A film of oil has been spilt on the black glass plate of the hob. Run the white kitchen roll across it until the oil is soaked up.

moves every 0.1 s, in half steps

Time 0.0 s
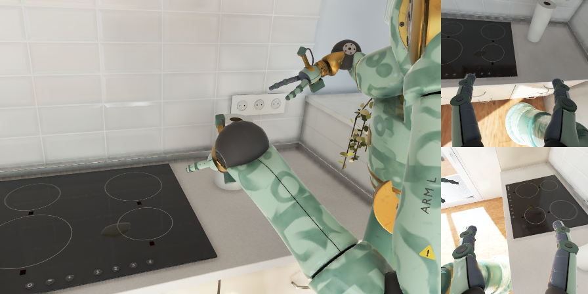C525 R538558453416549476477507597083t500451596i500549597e618565429 L504574389486558581597492522083t500550596i500451597e548568308

R501498499t500501500i500499500 L501498499
R502498504500506500500t500509500i500488500
R500496517500518500500t500512500
R499494527501528501500t500511500i500489500
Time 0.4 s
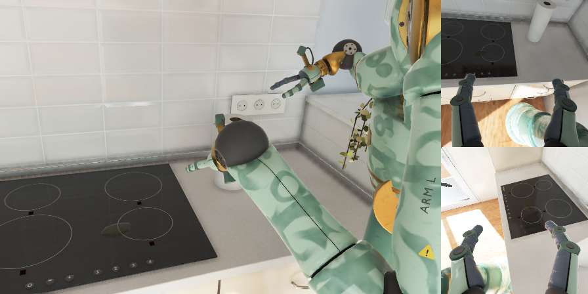C525 R537557456415549484485507599068t500460597i500538597e618565428 L504574389486558581597492522083t500550596i500451597e548568309

R499494533501532501500t500509499i500496499
R498494537501536501500i500496500
R499494538501538499500t500503500i500499500
R499494538501538499500t500504501i500484499
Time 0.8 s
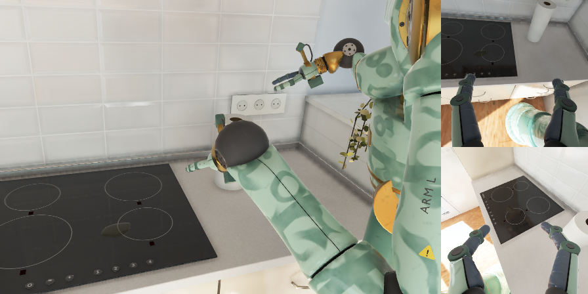C525 R537556465413550508512506599057t500467596i500535597e615567426 L504574389486558581597492522083t500550596i500451597e548568308

R498494537501536501500t500499500i500498500
R498494537501536501500t500504500i500491500
R498494537501536499500t500499500i500505500
R498494537501538499500
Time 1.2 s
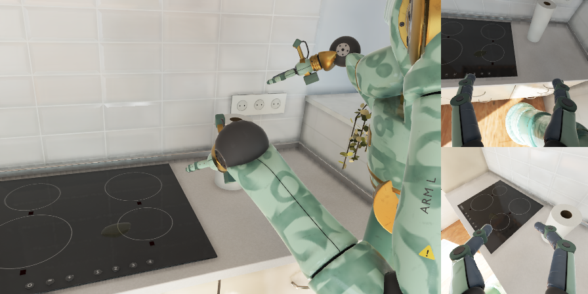C525 R536556474419549531538505592049t500468597i500529597e609570425 L504574389486558581597492522083t500550596i500451597e548568308

R497494538501538499500t500498500
R497494538500536500500
R498494540501536499500
R497494544500536497500
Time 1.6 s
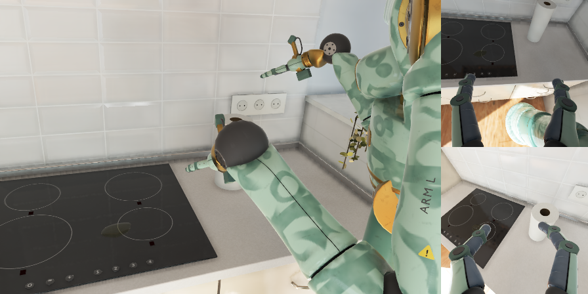C525 R535555483431550552562504578054t500467597i500532597e600572424 L503574389486558581597492522083t500550596i500451597e548568308

R497492550498536496500
R496490562496536493500
R493490574491534489500
R493488585486528486500
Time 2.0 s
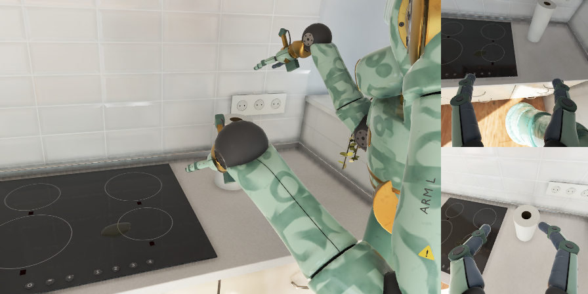C525 R533553498449557565580503560054t500467597i500532597e587571432 L503574389486558581597492522083t500550596i500451597e548568308

R495486595480522483500
R495484601477514481500
R494484602473508479500
R495484589474504481500
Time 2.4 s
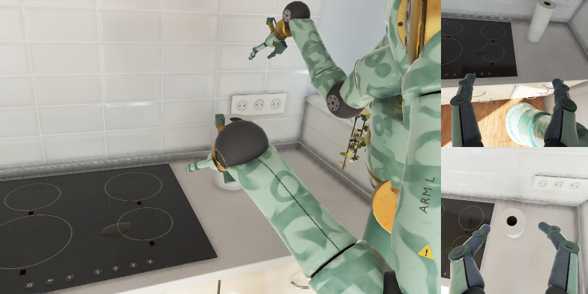C525 R532550520465575557586501552054t500467597i500532597e575559451 L504574389486558581597492522083t500550596i500451597e548568308

R496486571478500485500
R500492544487500490500
R502496516496500496500
hold
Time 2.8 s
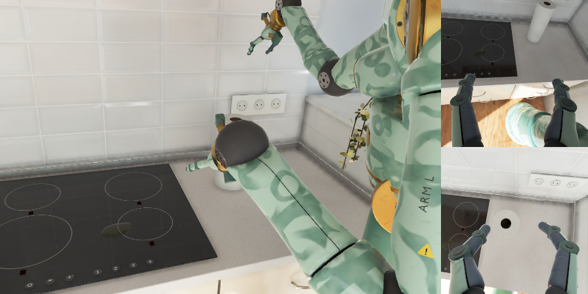C525 R532549528470581550586500552054t500467597i500532597e571549461 L504574389486558581597492522083t500550596i500451597e549568308

hold
R500498497
hold
L501500499
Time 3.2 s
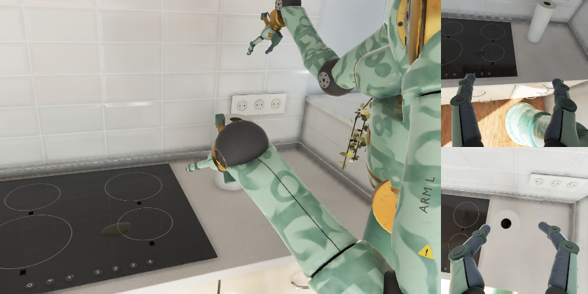C525 R531549528470581550586500552054t500467597i500532597e571549461 L504574389486558581597492522083t500550596i500451597e549568308

R503504497e497506500 L503506497e488502489
R503516497e491518497 L503518497e478506479
R501528496e487530496 L501528496e474516478
R501536496e486538495 L500538497e476524479
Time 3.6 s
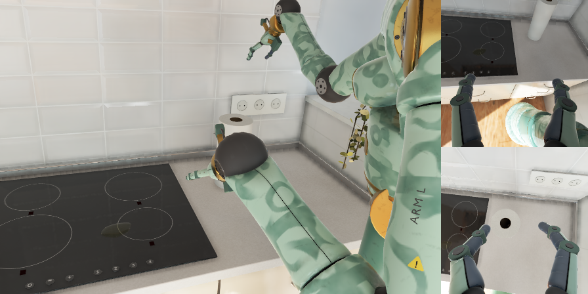C525 R531554528470581550586500552054t500467597i500532597e570553460 L504579389486558581597492522083t500550596i500451597e545569305

R501546496e487544493 L500548497e478528482
R501550496e489546492 L503550497e483530483
R503548497e490544493 L503548497e486532489
R503538497e490538499 L503540497e487534493
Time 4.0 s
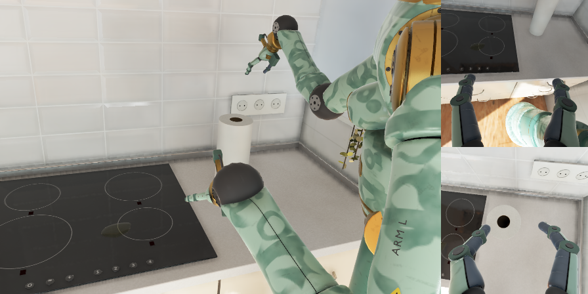C525 R531565528470581550586500552054t500467597i500532597e568563458 L504590389487558581597492522083t500550596i500451597e542576301

R501536499e492538500 L501538499e487534493
R501540499e491540497 L501540499e487534493
R503542497e491540497 L501540499e489534495
R501538496e491538497 L503538497e490534496
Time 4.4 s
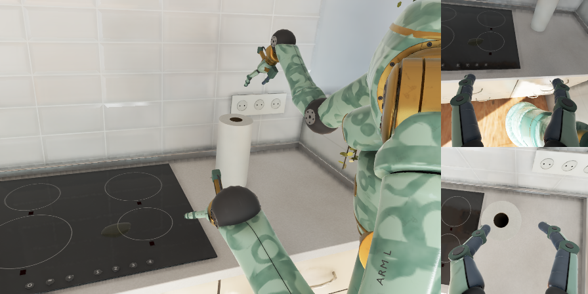C525 R531574528470581550586500552054t500467597i500532597e566572457 L504598389487558581597492522083t500550596i500451597e539583300

R503536497e490538499 L501538496e490534496
R501538499e492538500 L500540497e490536496
R501538499e492538500 L501540499e490536496
R501536499e492538500 L501538499e490536496
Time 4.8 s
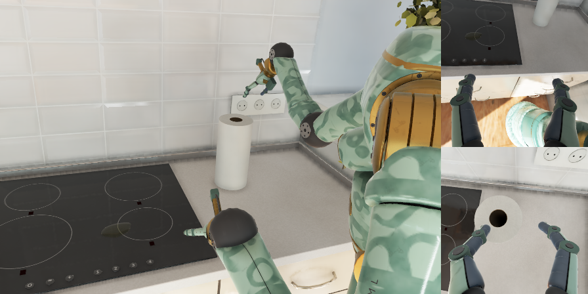C525 R531583528470581550586500552054t500467597i500532597e565581457 L504607389486558581597492522083t500550596i500451597e538590298

R503540497e491540497 L501538499e490536496
R503538497e490540496 L501538499e490534496
R503536497e489538497 L503538497e489532495
R501534499e487536499 L503536497e486532495
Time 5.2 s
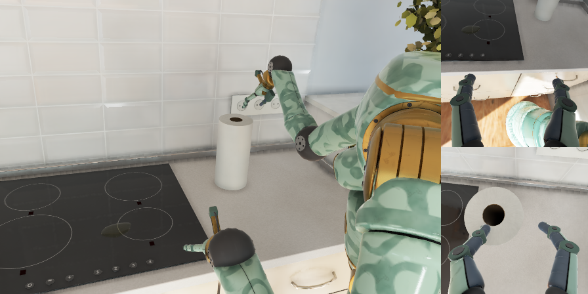C525 R531591528470581550586500552054t500467597i500532597e563589456 L504616389486558581597492522083t500550596i500451597e536598297

R501528499e486534500 L501528499e484534496
R503516497e486522500 L501516499e486520497
Re490506499 Le489504497
hold
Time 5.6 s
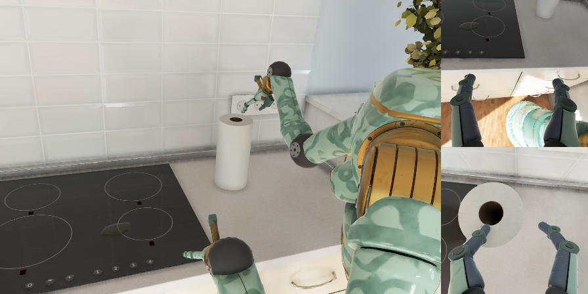C525 R531594528470581550586500552054t500467597i500532597e560594456 L504619389487558581597492522083t500550596i500451597e533602296

hold
R501500499
hold
R499504501496500499500
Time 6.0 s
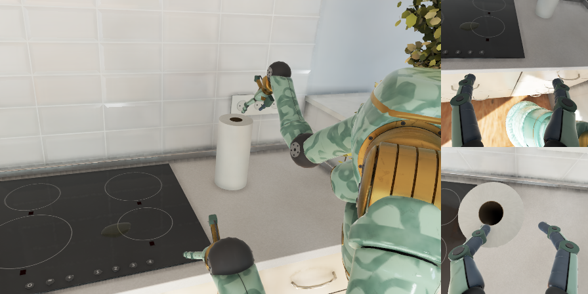C525 R531594528470581550586500552054t500467597i500532597e560594456 L504619389487558581597492522083t500550596i500451597e533602296

R492514514489500495500
R485526527483500489500
R484536529480500486500
R489544520481500488500
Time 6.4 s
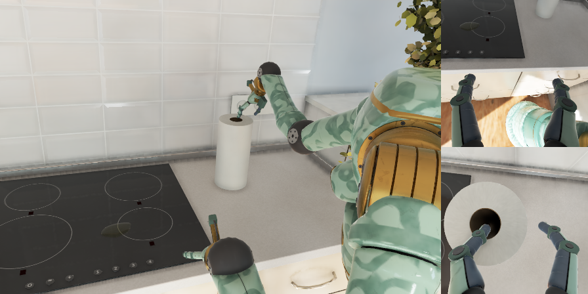C525 R528601533477589539586500552054t500467597i500532597e559587461 L504619389487558581597492522083t500550596i500451597e533602296

R496546510486500492500
R500542500490500496500
R503536497493500496500
R503528497494500497500
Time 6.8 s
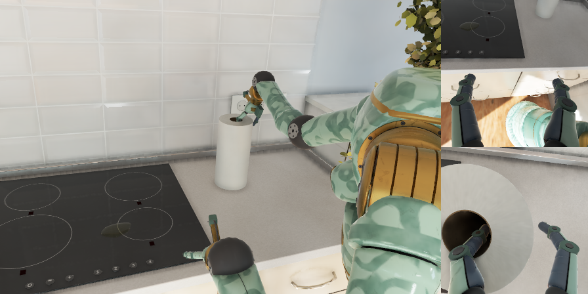C525 R528610534481593532586500552054t500467597i500532597e559585463 L504619389487558581597492522083t500550596i500451597e533602296

R501512499
hold
hold
hold
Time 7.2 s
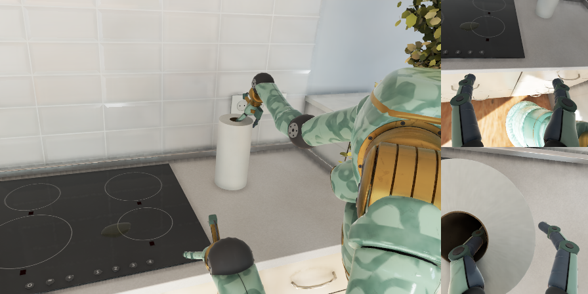C525 R528611534480593532586500552054t500467597i500532597e559585463 L504619389487558581597492522083t500550596i500451597e533602296

hold
R503498494
hold
hold
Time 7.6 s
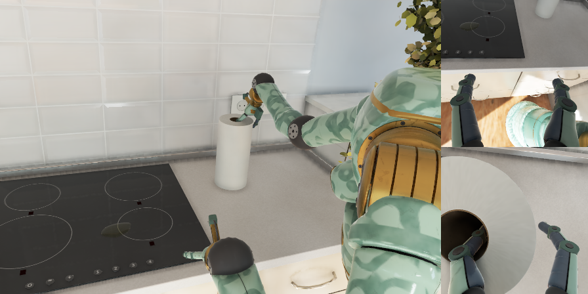C525 R528611534481593531586500552054t500467597i500532597e559585463 L504619389487558581597492522083t500550596i500451597e533602296

Rt500503500i500498500
Rt500513500i500488500
Rt500512500
Ri500488500
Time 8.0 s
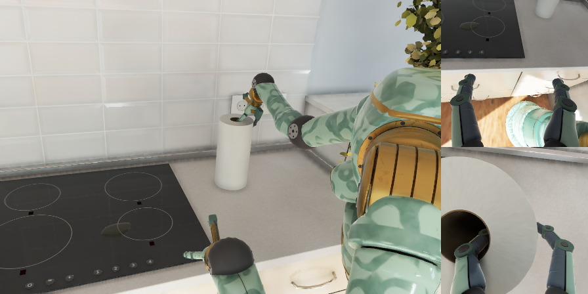C525 R528611534480593531586501552035t500477597i500523597e559585463 L504619389487558581597492522083t500550596i500451597e533602296

Rt500510500i500488500
Rt500507498i500492498
Rt500516495i500479492
Rt500516494i500477490
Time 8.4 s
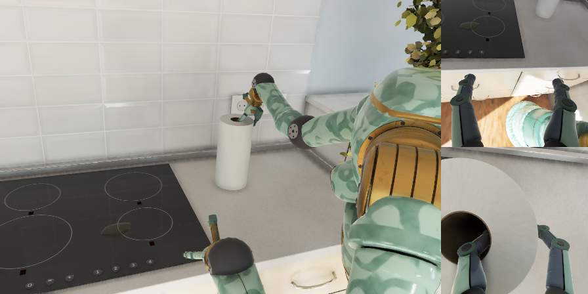C525 R528611534481593531586500552028t500481596i500519597e559585463 L504619389487558581597492522083t500550596i500451597e533602296

R503496497t500517494i500476490
R503484497
R501468496500500503500
R490456485504496507500
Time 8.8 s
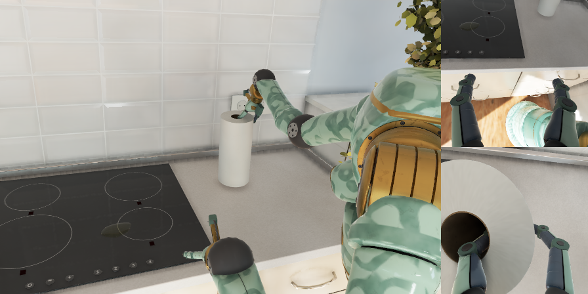C525 R528607533479593532585501552026t500481596i500518596e559584463 L504619389487558581597492522083t500550596i500451597e533602296

R477456467512492511500
R465470450519488515500t500517494
R458488437524484518500t500520492i500473488
R452500432526484519500t500523489i500470484
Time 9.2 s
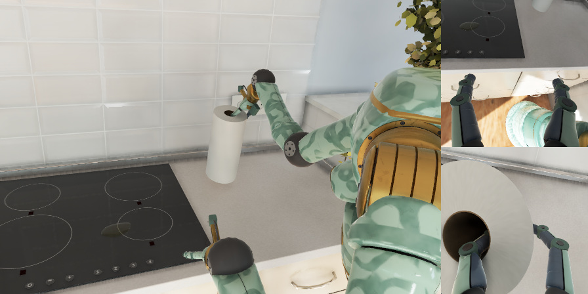C525 R519602523466584542580502561025t500482596i500518596e556593454 L504619389487558581597492522083t500550596i500451597e533602296

R450504430524484521500t500525487i500466480
R450506430526482522500t500528484i500464475
R450506433526482522500t500529482i500462471
R450504433525484524500t500529482i500462471
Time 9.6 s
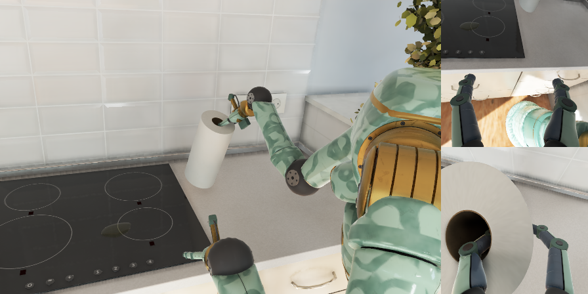C525 R507604508448568551571502570022t500484596i500517596e556604439 L504619389487558581597492522083t500550596i500451597e533602296

R450506433522484524500i500462471
R452506435522482524500
R452506435522482526500
R452504435522482526500e520522450
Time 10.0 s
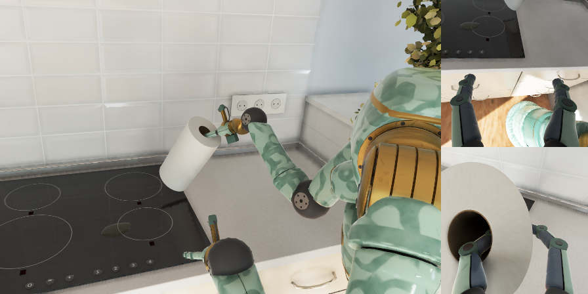C525 R496605494430548553561501579021t500484595i500516596e559610426 L504619389487558581597492522083t500550596i500451597e533602296

R451506436522482526500e522518457
R451506436519482526500e519514463
R451506436518482528500
R451514436516482529500
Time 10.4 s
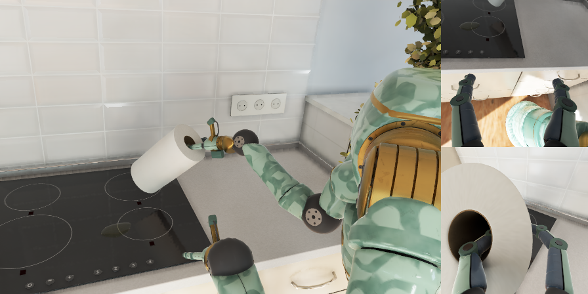C525 R484606480416525548550500587021t500484595i500516596e563613417 L503619389487558581597492522083t500550596i500451597e533602296

R451526436515482528500
R461550449509486517500
R477576467503492506500
R491588483498496496500
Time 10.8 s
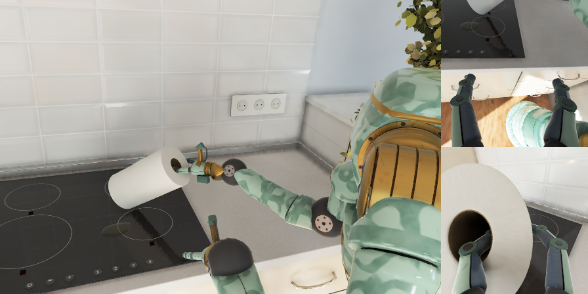C525 R477619470410515541542500591021t500484595i500516596e567615417 L503619389487558581597492522083t500550596i500451597e533602296

R500584494496498490500
R501580499493498487500
R501578501493500487500t500527484i500463472
R501572501495500487500t500524487i500465477
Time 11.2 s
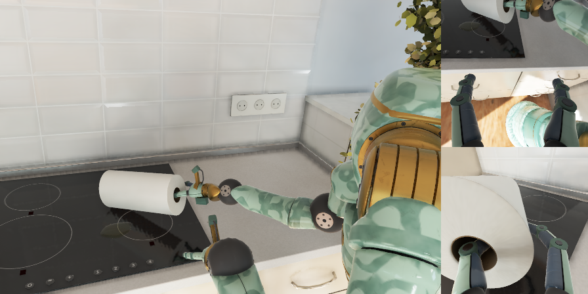C525 R476637470412525540541500591021t500484595i500516596e568615421 L503619389487558581597492522083t500550596i500451597e533602296

R503562500496500490500t500522489i500468481
R503544500496500493500t500519491i500471484
R503530500497500494500t500516493i500475488
R503516500498500496500t500515495i500477490
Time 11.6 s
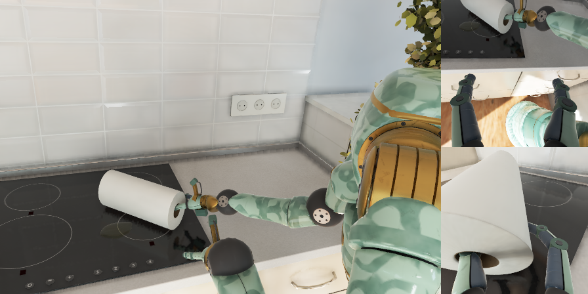C525 R476646470413530540541500591022t500484595i500517596e567614424 L504619389487558581597492522083t500550596i500451597e533602296

R501508499t500518492i500473486
Rt500521490i500468482
Rt500524487i500465477
Rt500527484i500462471
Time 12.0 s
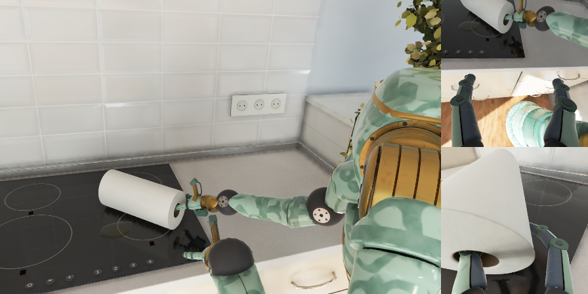C525 R476646470413530540542500591022t500485595i500517596e567614425 L504619389487558581597492522083t500550596i500451597e533602296

R496504490499498499500i500461470
R490504479499496499500t500527484
R482504466499492499500
R478504459499492499500
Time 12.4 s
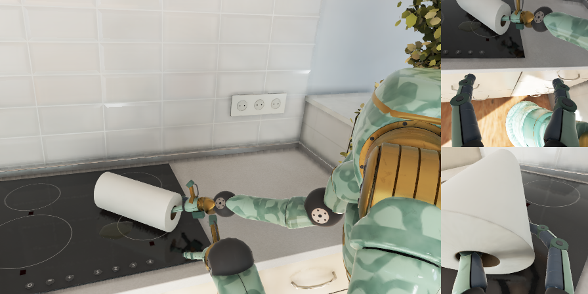C525 R474646466412530537539500592021t500485595i500517596e565613424 L504619389487558581597492522083t500550596i500451597e533602296

R476504455499492499500
R474504452499490499500
R474504452499490499500
R474504452499490499500
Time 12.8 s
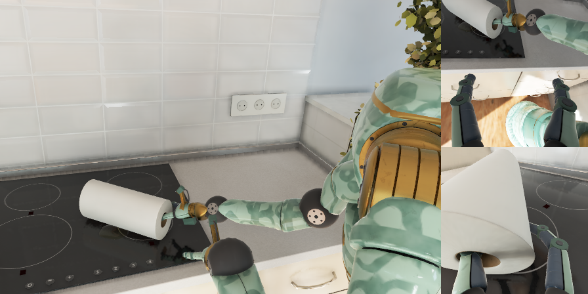C525 R468646457410531532533500594021t500486595i500517596e562613421 L504619389487558581597492522083t500550596i500451597e533602296

R474504452499490499500
R474504452499490499500
R475504451500490500500
R475504451500490500500
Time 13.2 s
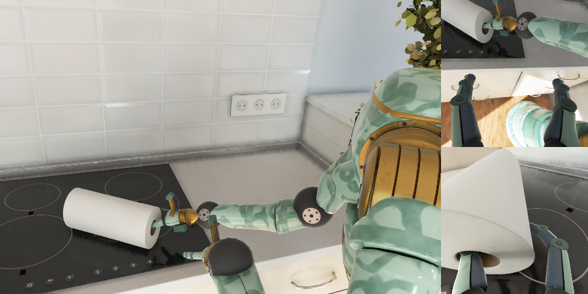C525 R462646448408530526527500596021t500486595i500517596e558611419 L504619389487558581597492522083t500550596i500451597e533602296

R476504455499490499500
R478504459499492499500
R482504466499494499500
R488504475499494499500
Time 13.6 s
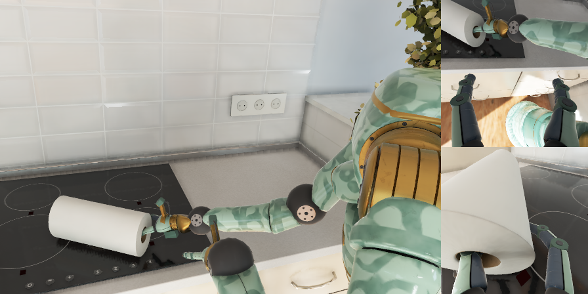C525 R457646441407530522523500597021t500486595i500517596e554609418 L504619389487558581597492522083t500550596i500451597e533602296

R500504489500498497500
R510504504503500497500
R517504517506502497500
R525504529510506496500
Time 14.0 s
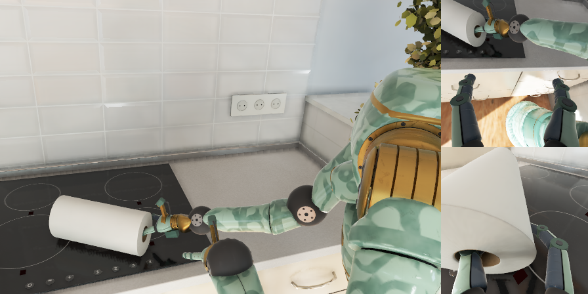C525 R458646443408531523524497597021t500485595i500517596e554609418 L503619389487557581597492522083t500550596i500451597e533602296

R531502538511508497500
R533502543508508497500
R534504546504508498500
R532504545501508499500
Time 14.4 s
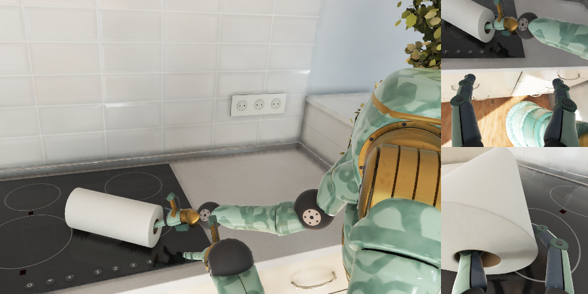C525 R464646451410530530529492595021t500485595i500517596e558611418 L504619389487557581597492522083t500550596i500451597e533602296

R532504545501508499500
R534502546501510499500
R534502546501510499500
R534504546501508499500
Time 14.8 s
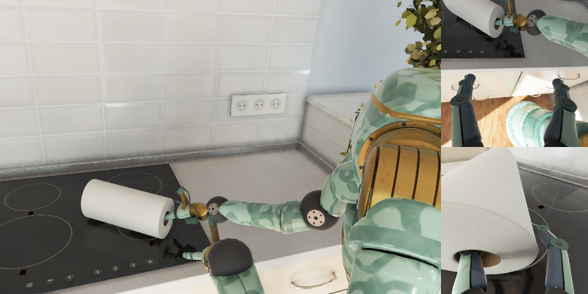C525 R470646461412531536535492593021t500485595i500517596e562613420 L503619389487557581597492522083t500550596i500451597e533602296

R531504543501508499500
R531502540501508499500
R526504533501508499500t500526485i500461469
R522504526
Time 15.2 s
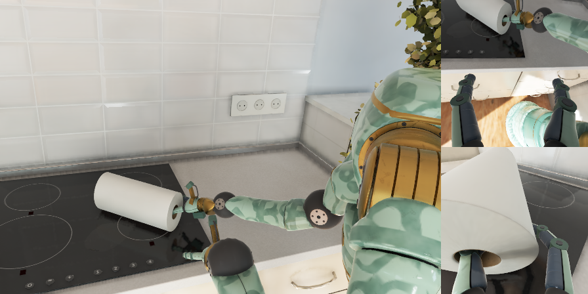C525 R475647468414531541540492591021t500485595i500517596e565614422 L503619389487557581597492522083t500550596i500451597e533602296

R516502518
R510502510501502499500
hold
hold
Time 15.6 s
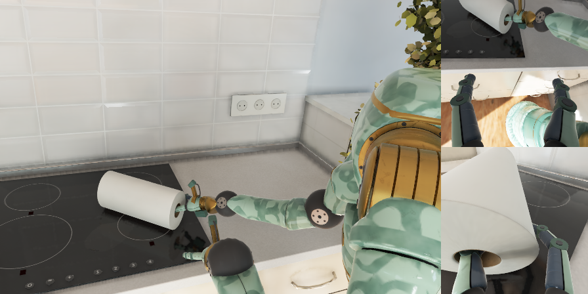C525 R476646470414531541541492591021t500485595i500517596e566614423 L503619389487557581597492522083t500550596i500451597e533602296

R497502492492496503500
R487500479486490506500
R477502467489484503500
R471502455494482500500
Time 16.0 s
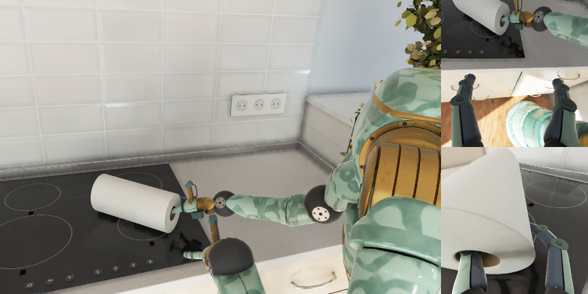C525 R472646465410531532534500594021t500486595i500517596e566613426 L504619389487558581597492522083t500550596i500451597e533602296

R471502450499480499500
R468502447500478500500
R468502447500476500500 L503498500
R469502448499478499500
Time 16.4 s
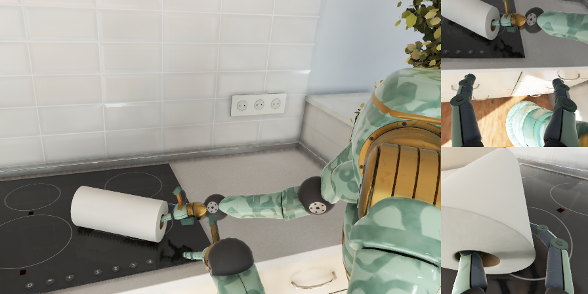C525 R465646454406531518519500598021t500485595i500517596e563611431 L504619389486558581597492522083t500550596i500451597e533602296

R471502450499480499500
R472500451499480499500
R474502455499480499500
R476502458500482500500
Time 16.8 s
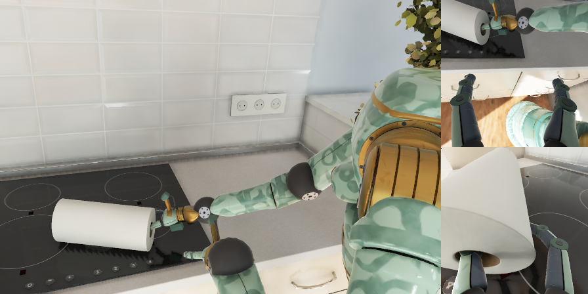C525 R459646445405531505505500600021t500485595i500517596e556605437 L504619389486558581597492522083t500550596i500451597e533602296

R479502464500484500500
R482500464499486499500
R488500472499488499500
R494502480
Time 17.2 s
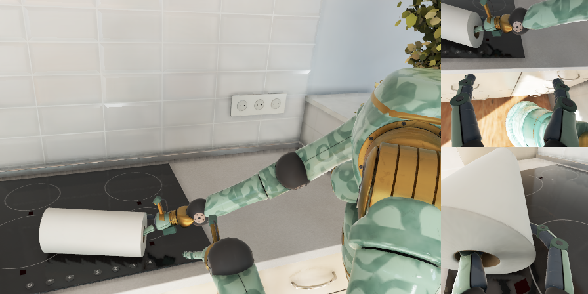C525 R455646440405530497497500600021t500485595i500517596e549599438 L504619389487558581597492522083t500550596i500451597e533602296

R503502494503498500500
R510500504504504498500
R519500515507510498500
R527500526510512498500
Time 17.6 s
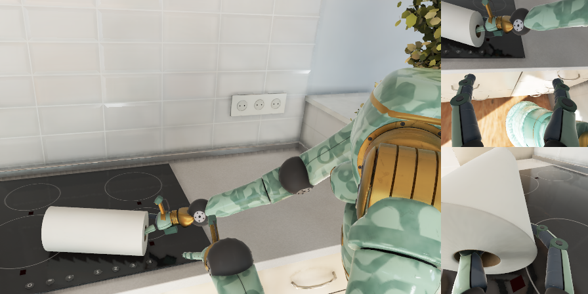C525 R457646442405531503502497600021t500485595i500517596e552602438 L503619389487557581597492522083t500550596i500451597e533602296

R533500537510516498500
R536500546508518500500
R541502550506520500500
R541502553503522500500
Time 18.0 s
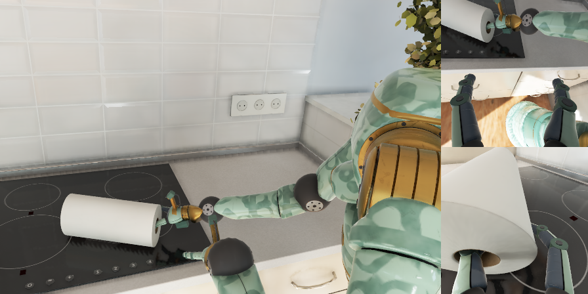C525 R464646452406531517515492599021t500485595i500517596e560609432 L504619389487557581597492522083t500550596i500451597e533602296

R542502554501524499500
R542502554501524499500
R541504553501524499500
R541504553501522499500
